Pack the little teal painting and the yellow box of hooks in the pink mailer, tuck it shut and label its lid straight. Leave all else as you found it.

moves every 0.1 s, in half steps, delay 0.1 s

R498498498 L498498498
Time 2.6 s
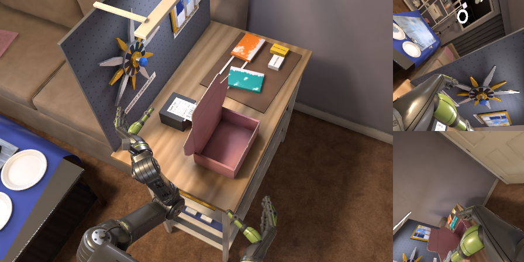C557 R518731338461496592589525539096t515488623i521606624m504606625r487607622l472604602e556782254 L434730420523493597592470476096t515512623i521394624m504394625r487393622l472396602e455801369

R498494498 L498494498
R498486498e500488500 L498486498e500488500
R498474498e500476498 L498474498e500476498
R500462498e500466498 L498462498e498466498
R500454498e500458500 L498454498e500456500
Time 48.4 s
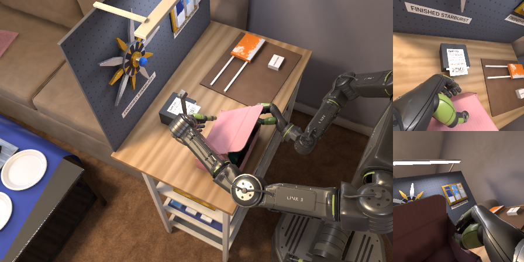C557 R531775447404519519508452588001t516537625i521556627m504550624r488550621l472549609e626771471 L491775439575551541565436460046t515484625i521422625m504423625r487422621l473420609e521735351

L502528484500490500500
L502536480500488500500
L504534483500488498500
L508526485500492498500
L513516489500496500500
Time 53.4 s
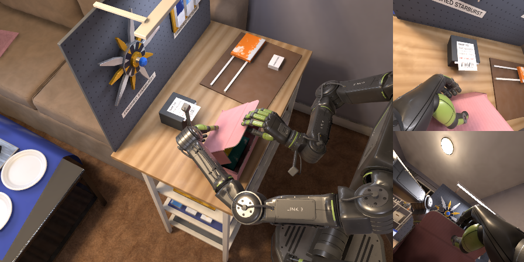C557 R524749415418538542466408517020t515530625i521564625m504565626r488565622l472567610e607768459 L492784434571551549569435467046t515484625i521422625m504423625r487422621l473420609e522742342

hold
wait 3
R506500499505500508500t500506500i500496500m500494500r500495500l500494500
R508504497508500515500
R508506497508500517500t500506500i500495500m500494500r500495500l500494500 Lt500499500
R508506499508500517500t500505500i500495500m500494500r500501500l500494500
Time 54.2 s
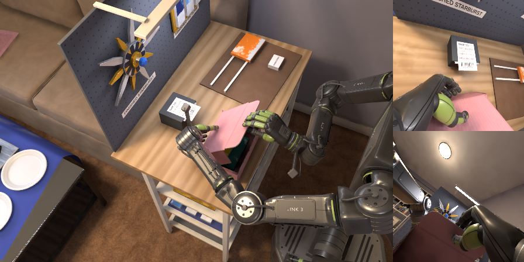C557 R525749415415529544474404513009t515535625i521560625m504559626r488561622l472561610e608769459 L492784434571551549569435467046t515484625i521422625m504423625r487422621l473420609e522742342

R508508499510500517500t500505500i500495500m500494499l500494500
R508508497510500517500t500505500i500495500m500500499l501493499 Lt500500499
R506508497508500517500t500502500i500496500l501499499
R506510497508500519500t501509496i500496498m500496498r500498499l501498499 Lt500501500
R508520497513500527500t502518493i499491496m500493498r500497499e496500498
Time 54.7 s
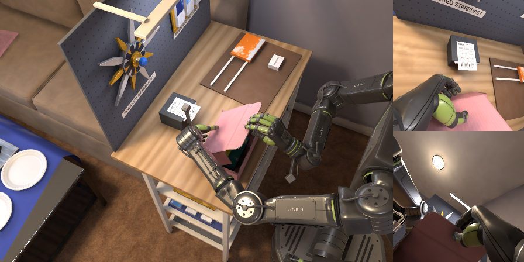C557 R526751415412510546491401505003t515539625i521556626m504557625r488562622l472557609e609770459 L492784434571551549569435467046t515483624i521422625m504423625r487422621l473420609e522742342

R510530495518500534500t503523489i499488494m500492497l500498500e493500493
R508534497520500540500t503522490e498510482
R506534497520498538500t503521491r500498500l501497499e505520471
R506532497513498525500m501492497l501496499e505518473
R502530500505498512500t503519492i499487495e502512480
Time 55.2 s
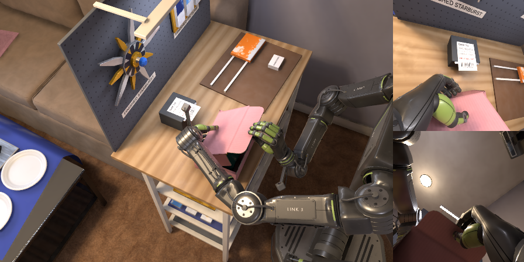C557 R528758414414476544521403489000t515542623i521556625m504556626r488560621l472558610e609773454 L492784434571551549569435467046t515484624i521422625m504423625r487420621l473419609e522742342

R498530502e504512483
R494530505500500502500r500497499e508514481 L506500501r500503501l500502500
R492528505e508514481 Lr500504501
R490528505t502517493m500491495e508512483 Lr500506500l499504501
R489526507498498496500
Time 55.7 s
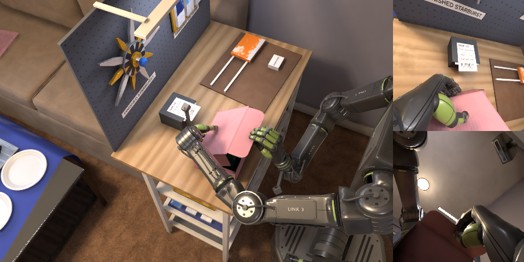C557 R528765414415473544524404487000t515544623i520556625m504556626r487558621l472554609e611777449 L491784434571551549569436467046t515484624i521422625m504423625r488419622l473418609e522742342

R487520507495498494500 Lr500507500
R491510507 Ll499504500
hold
R498500504 Lr499506499
Lr499507499
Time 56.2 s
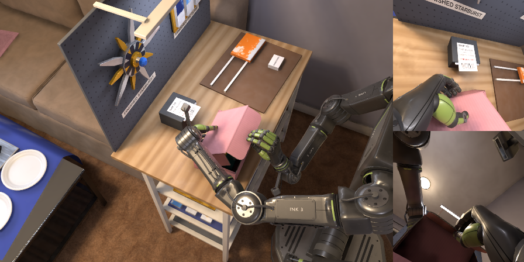C557 R527768414414475544523403489000t515542624i520555625m503555625r488557621l473554609e612777448 L491784434571551549569436467046t515484624i521422625m504423625r488421622l472420609e522742342

Rt502514495i500491497m501494498
R500496504497502494500t500505498i500497499m500498499 Ll500503500
R502494502495502490500t500499500i500501500m500501500r500501500l500501500
R498504504492500485500t500497500i500503500m500503500r500504500l500504500
R493518507490500479500t500495500i500505500m500505500r500506500l500506500 Lr500506499
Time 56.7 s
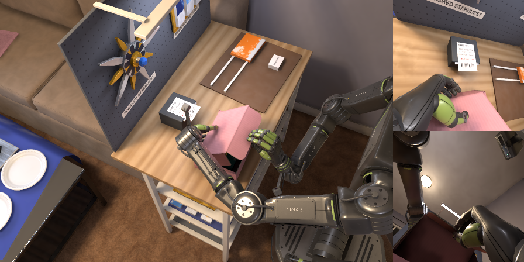C557 R527768414412481544517402492003t515541624i520558625m503558625r488559621l473555609e613778449 L492784434571551549569436467046t515484624i521422625m504423625r487422622l472421609e522742342

R491524509485502471500t500484500i500514500m500511499r500511501l499512500 L508498499500500500500
R491520509480502464500i501515499m501513499l500514500
R493514509477500458500i501513499m501511499l500511500 L508498499500500500500l500501501
R493506507477500454500t500496500i501508499m501506500r500502500 L508498501500500502500
R496502504477502452500i501500501m501502501e513502511 Lt499500500r501506499
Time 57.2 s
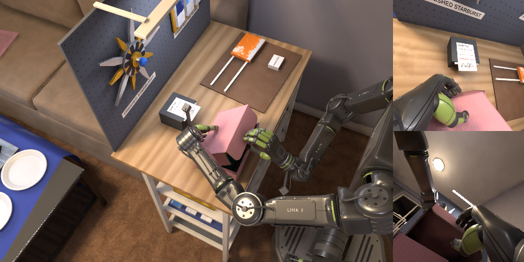C557 R525775415413518545484402508036t515525624i521577624m504575624r487570621l472571609e619780451 L492784434570552549570437466046t516484624i521422625m504423625r487423622l472421610e522743341

R500500502475500454500i500494501 L508500499500498502500e495496494
R502498502477500456500i500492501m500498502 Lr501505499
R502498502480500462500i500491500m500495500 L506500499500500502500l500500499
R502498502488500477500i500492500m499495500 Lr500504499
R500500502495500490500m500496500 Lt498500500
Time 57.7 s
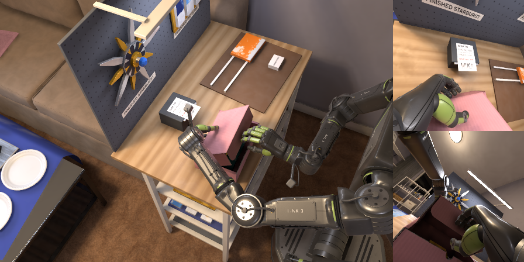C557 R526776415425553539453415525031t515524624i521569625m504572625r487570621l472572609e621780452 L492784434569553550571439466046t516484624i521422625m504423625r488424621l473421609e521742340

Rm500498500 Ll500499500
Rm500499500
R502500502500498498500 L506500499500500500500r499503500
R505504506498494496500i500501500 L508500499505500508500r499502500
R509512507497490492500i500502500 L512500497508500517500
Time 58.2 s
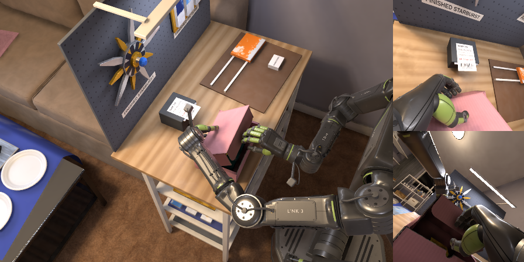C557 R526776415425555536450417524029t515524624i521566625m504570625r487570621l472572609e621780453 L492784434568553550573441465046t516484624i521422625m504423625r487424621l473420609e521743338

R511518505497494490500 L515502494510500523500
R510524501495498490500i500503500 L516506496511500525500t497500500r500501500
R510526499495500492500i500503500e504502502 L516508496511500525500
R510528499495500492500i500503500 L516510496513500525500t495501500r501500500
R508524499495500490500i500503501 L516510496510500523500
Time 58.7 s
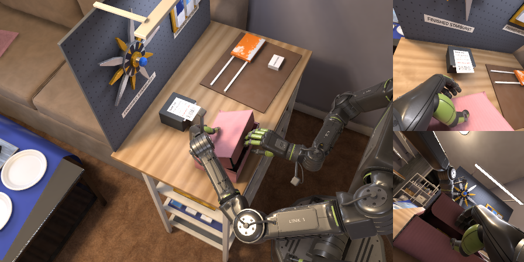C557 R529783415428562532443422525029t515524624i521568625m504569625r487570621l472572609e624781454 L494784433555561557584462460045t517483624i521422625m504423625r487424621l473420609e522746328

R510520499495500490500i500503501m500502501 L516512496508500521500r500499500
R510514497497500494500i500503501 L514512499508500517500t494502500r500499500
R510512499498500496500 L514514499507500513500t493503499r500499500
Ri500503500 L512514501503500510500r500499500
R502500502500500498500m499503500 Lt492504500
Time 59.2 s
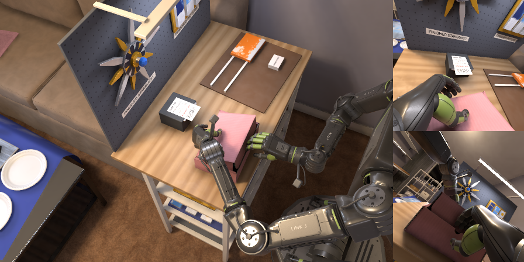C557 R531788414432566530439425527030t515524624i521569625m504569625r487570621l472572609e626782454 L495785432546564561588477458044t517482624i521422625m504423625r488423621l473420609e524749323

Lt491504500
R500496502m500503501
Rt500504500i500497500m500498501r500495500l500495500 Lt491504500
R508492497i500496500m500496500 L510510499501500508500t491505500
R515486494i500496500m500495500r500495500l500495500 L510510497503500514500t490505500
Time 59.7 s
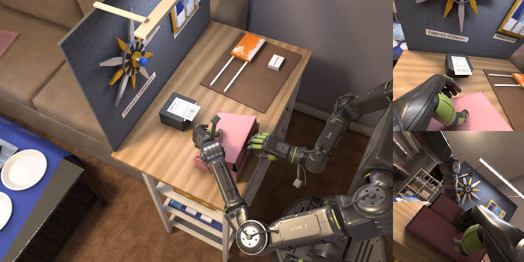C557 R531788414432567531439426527025t515527624i521568625m504566625r487566621l472568609e626782454 L495785433545565562588479458045t516482624i521422625m504423625r488422621l473420609e524749323

R517472492498502500500t500503500i500496500m500495500r500495500l500495500 L510508497505500514500
R510452495t500503500i500496500m500495500r500495500l500495500e488496497 L508508497505500514500t492505500
R496436500500504500500t500503500i500496500m500495500r500495500l501495500e472490499 L506508497505500514500
R481432510t500503500i500496500m500495500r500495500l501495500e464486498 L506508497505500512500
R462450522498502496500t500503500i500496500m500495500r500495500l500495500e462482504 L504510498503500510500
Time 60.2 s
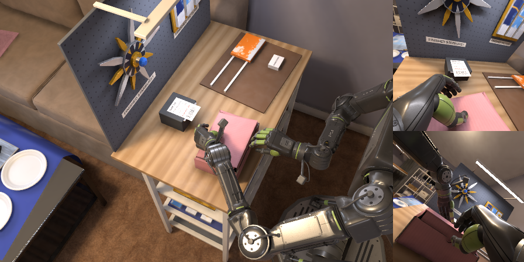C557 R531775413433567532439426529014t515531624i521561625m504558625r487559621l473560609e622781453 L496786433537566565590491458046t514483624i521422625m504423625r488422621l473420609e526752320

R449478534497502494500t500504500i500496500m500495500r500495500l500495500e467480510 L504510498503500508500t494505500
R453510531497500494500t500504500i500495500m500495500r500495500l500495500 L504508498503500508500
R468532521498500496500t500504500i500495500m500495500r500496500l500496500 L504504498
R485540512t500504500i500495500r500497500 L498492500500502504500t494503500
R498538504500500500500t500504500i500495500 L492476505
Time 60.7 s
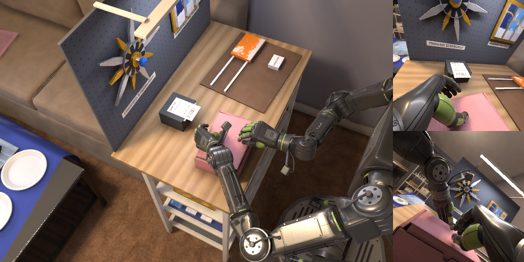C557 R521778420436571531437429531000t515537624i521554625m504551625r487552622l472553609e618778454 L495786433534566567590496457049t512486625i521422625m504423625r488422621l473420609e526753319

R504534500t500504500i500496500 L487462507t497501500
R504530500t500502501 L487458507t504498500
R502518502t500500501 L492474505t506497500
Rt501508497i499492497m500497498 Lt505497500
Rt502519491i499487494m501494497
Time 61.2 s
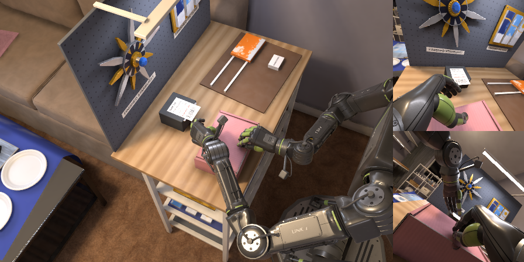C557 R521784420436571531436429531000t515542624i521552626m504550625r487551622l472553609e620779453 L492779434534566567590497457047t514485625i521422625m504423625r488422621l473420609e524749320

Rt503524488i499484493m501493496
Rt502517493i499488495m501496498
Rt501505498i497495498m500499500
Rt500495501i496501500m499500500
Rt500496501 L504498502
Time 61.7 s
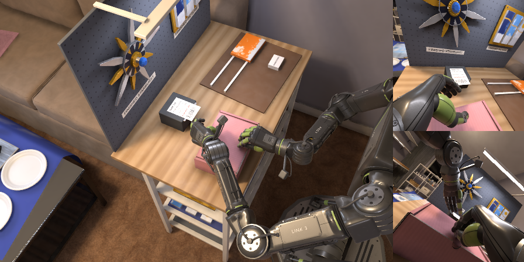C557 R521785420436571531436429531000t514546622i522551625m504550625r487551622l472553609e620779454 L492779434534566567590497457047t515484625i521422625m504423625r488422621l473420609e524749320

hold
Rt501498500i500499500m500501500
Rt501497500
hold
R504484504 L502496504498498504500t500495500i500505500m500504500r500505500l500506500e498496502
R505458508500496500500e492486519 L501494508501498514500e499500506
R516450539500486500500e515472563 L498490516503498526500t500495500i500505500m500504500r500505500l500505500
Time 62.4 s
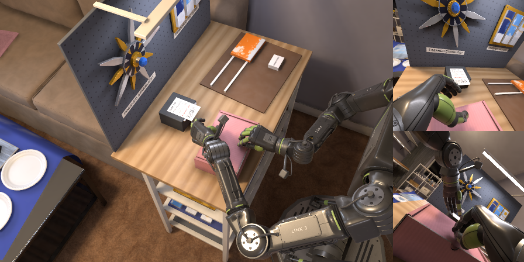C557 R521781420436571530436429530000t514544622i522551626m503550625r487551622l472553609e620778455 L492779435530568567591501458040t515481625i521426625m504426625r488426621l473425609e524749321

R535462583500468500500e565450622 L495490525504496536500t500495500i500504500m500504500r500504500l500503500
R550476615498456500500e609422653 L493488533507494544500t501496499m500501500
R558480627498450498500e630394647 L494486537507492550500t501486497i500508499m500503500
R555482623500450498500e631380617 L492486535506492554500t500496499i500503499m500501500
R551484617500452500500e621384580 L487486532506492554500t501490498i500506499m500503500
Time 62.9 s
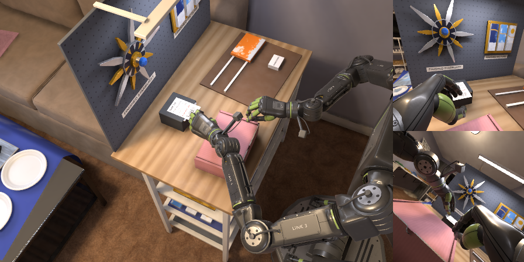C557 R533774447430571505429430504000t514544622i522551626m503550625r487551622l472553609e646756489 L488776443498571570584539462022t515470623i521434625m504430625r488430621l473428609e530759328

R545486606498458498500 L485494530507494550500t500506502i500497501m500501501
R539490584498464498500t500498500 L483510530507494546500i500496501
R526492556500476498500 L481526528506494538500
R513496525500488498500 L482536522505494528500
L487534513502496518500
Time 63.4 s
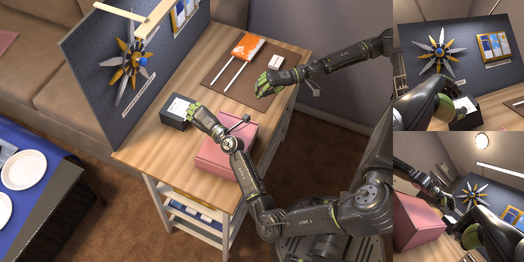C557 R541771467432572485430431485000t513543621i522551626m503550625r487551622l472553609e663741496 L482780452470561573565569468029t515475625i521431626m504431626r488430621l473428609e544773341

L494518505
Rm500499500 L498500498500500504500
hold
Rt501500501
Rm501499500
hold
R500500496 L500498496
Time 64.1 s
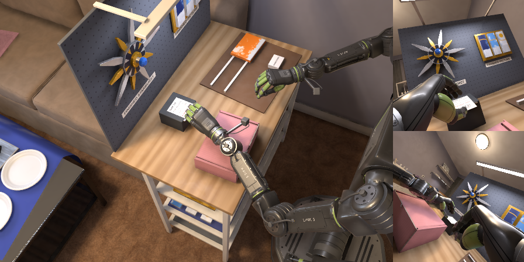C557 R541771466432572485429431485000t514542622i522551626m504550625r487551622l472553609e663741496 L482783453467560573562572468029t515475625i521431626m504431626r488430621l473428609e547775344

R499500494
hold
L500496496
Rt500501500
hold
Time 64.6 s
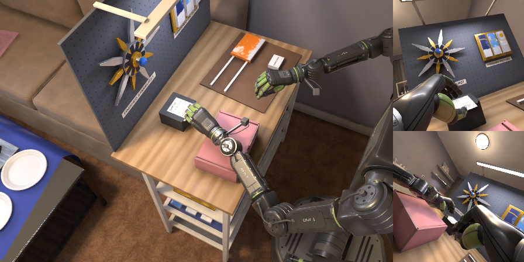C557 R541772466432572485429431485000t514543622i522551626m504550625r487551622l472553609e663741496 L481783452467560573562572468029t515475625i521431626m504431626r488430621l473428609e547775344

Ri500498499 L502500500496494500500
L502504502490488503500
L503508506482482504500e500498520
L501512506475476507500
L501512508473472507500
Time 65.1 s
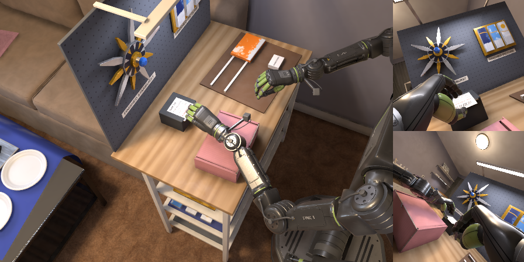C557 R541772466432572485429431485000t514543622i522551625m504550626r487551622l472553609e663741496 L481785453456568559564570467029t515475625i521431626m504431626r488430621l473428609e548775348

L501512508473472507500
Rt501501500 L497512508481480508500
L491510507489486509500
L485510508497492508500
L483510508503498510500
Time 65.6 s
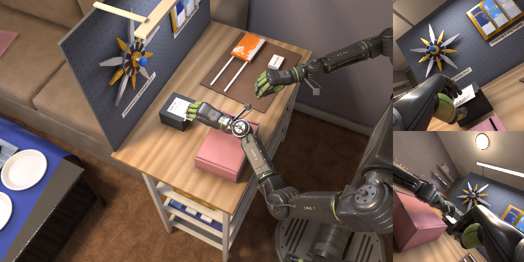C557 R541772466432572485429431485000t514543622i523551625m504550626r487551622l472553609e662741496 L479789455443571540564570468029t515475625i521431626m504431626r488430621l473428609e552773358

L488506505
L498500500
hold
hold
hold
hold
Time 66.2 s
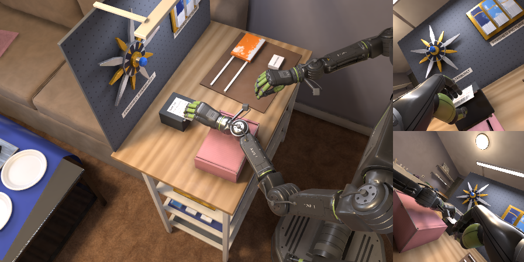C557 R541772466432572485429431485000t514543623i523551625m504550626r487551622l472553609e662741496 L477790456441569541562572469029t515475625i521431626m504431626r488430621l473428609e552773359

Lt500493500i500506500m500506500r500505500l500505500
hold
Lt500493500i500506500m500507500r500505500l500505500
Lt500494500i500506500m500506500r500505500l500505500
Lt499495500i500506500m500506500r500505500l500505500
Lt499494499i500506499m500507499r500505500l500505500
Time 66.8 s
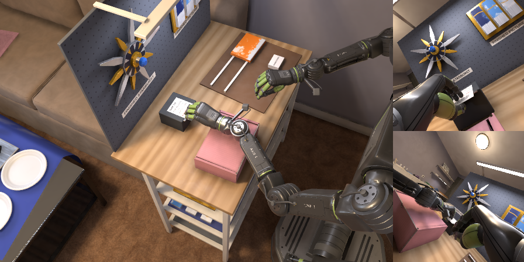C557 R541772466432572485429431485000t514543623i523551625m504550626r487551622l472553609e662741496 L477790456441569541562572469009t515465625i521441626m504441626r488438621l473436609e552773359

Lt500494499i500506499m500504499r500505500l500505500
Lt500499500i500505500m500501499r500505500l500505500
Li500502501r500505500l500505500
Lt501487495i499505497m500506497r500506500l500506500
Lt504471487i499512494m500510496r500505499
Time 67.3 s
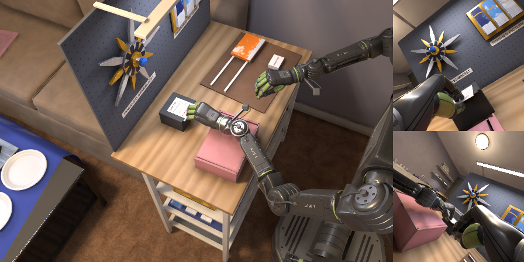C557 R541772466432572485429431485000t514543623i523551625m504550626r487551622l472553609e662741496 L477790456441569541562572469004t515463625i521445626m504443625r487445622l473444609e552773359

Lt506460478i499518490m500512494r501506497
L502502496t505467481i499519490m501513494r501509496
L505492493t505469482i500520490
L513476489t505470483
L524458483r502509496
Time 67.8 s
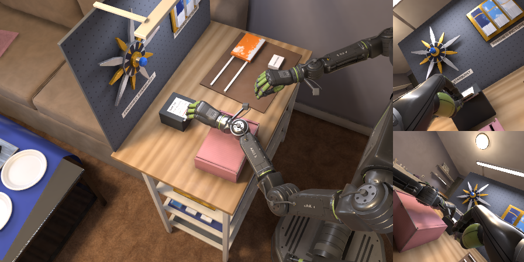C557 R541772466432572485429431485000t514543623i523551625m504550626r487551622l472553609e662741496 L477787456441569541562572468000t515455622i520446624m505445625r487447622l473447609e551773358

L532444479
L536432478t504475486i499522489m500512493r500501500e494502479
L540424476e492502479
L547412471e494502483
L555418454502498502500e487502469
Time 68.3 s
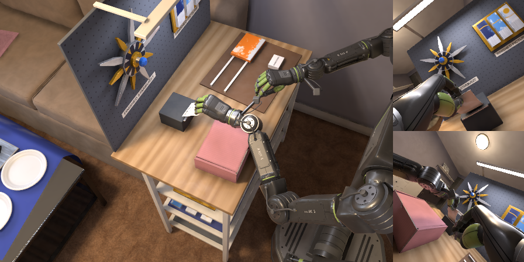C557 R541772466432572485429431485000t514543623i523551625m504550626r487551622l472553609e662741496 L488769450441570541562572468000t516453621i523445625m506444626r488453619l473447609e551775352

L567440431502496504500e486508445
L573470410502496502500e515528436
L570490402502494502500t503476486m499514492r500501500
L563498409502494504500
L549502428
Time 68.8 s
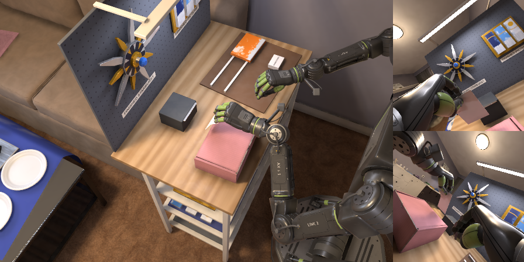C557 R541772466432572485430431485000t514543623i523551625m504550626r487551622l472553609e662741496 L507760429438567540561574472000t516453621i523445625m503445625r488453619l473447609e556782335

L531502452500496502500
L514500476
hold
Lt502477487i497523488r500499501
Lt502479489i497522489
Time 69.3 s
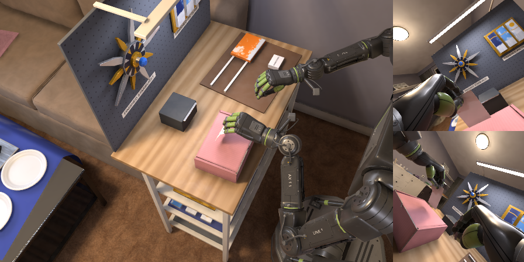C557 R541772466432572485429431485000t514543623i523551625m504550626r487551622l472553609e662741496 L511761423437567539561574473000t516453621i522445625m502445625r488453620l473447609e559784331

R491496491502496500500 L498508498t500486494i498518491m503511494r500498501
R468496479502486500500 L490530503500498502500t501488495m503510495
R440496466500476500500 L492546503500498504500t502486494m502509495e510506485
R415496453500466500500 L506550497501500506500t502484493m500508496e518508476
R399496442500460498500 L521546488501500506500e527512473
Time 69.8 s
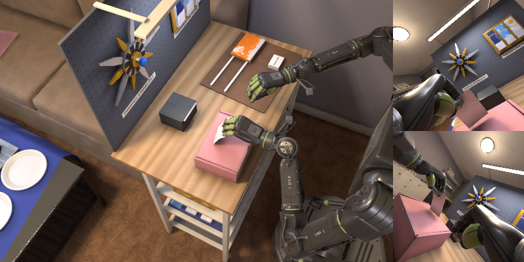C557 R529772459436572474433431473000t514543623i523551625m504550626r487551622l472553609e647741497 L510769424434565539559576473000t515457623i517445624m504447624r488451621l473447609e561785328

R399498434500460498500 L530542483503498506500t502477489i503519491r500501499e533512470
R407504423502470498500 L532538483505500506500t501481491i503516493m501506497e533510472
R422514414502484500500 L527540485503500506500t501481491l500501500e528508475
R437518414500492500500 L523544488t500480491
R454518428 L517544492500500502500i500516493
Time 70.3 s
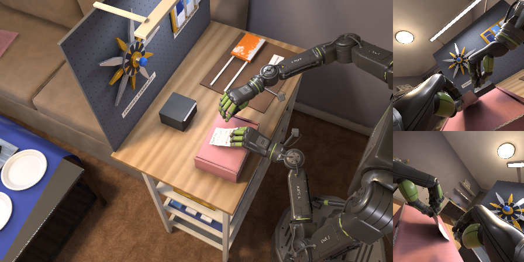C557 R506774438445573460440432457000t514543623i523551625m504550626r487551622l472553609e616742488 L517781420431561540556579475000t516457623i520447624m505447624r488452620l473448609e569788321

R471512453 L514534495502500502500t500479490m500507496
R490506479 L508516497t500478490m500508496
R500498496 Lt501474487i493512494m500511494r500501500
Lt503471484i493512493m500513493r501503499
Lt504469483i494515492r501504498
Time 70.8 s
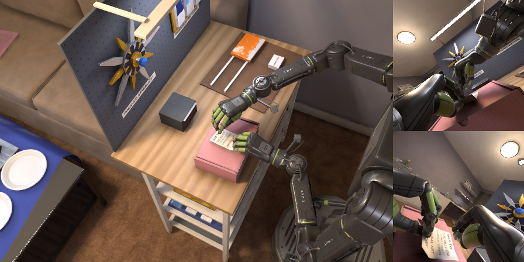C557 R502776432445573460440432457000t514543623i523551625m504550626r487551622l472553609e612744485 L519785420431560541555580476000t513457623i524449624m504445625r488452620l473448609e572788319

Lt505469484i496517491l499501500
Lm501514493
R510504495500490500500 Lt506470484i497518490
R517510490500480500500
R522514484500472500500i499498500
